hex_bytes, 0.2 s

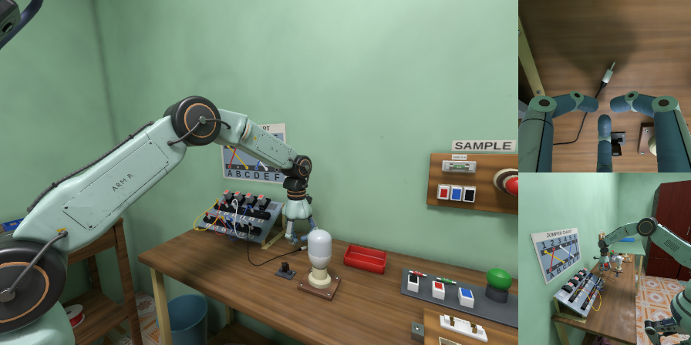R 109 374 717, 1 100 1, 41 1 -91, 18, tips 0 -17 132, 15 8 133, -15 8 132. Base. Camera 418, -1 19 98, 100 5 0

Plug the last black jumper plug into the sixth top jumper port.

7F37DA89580180080FDF2800800800800800800800800800800800800
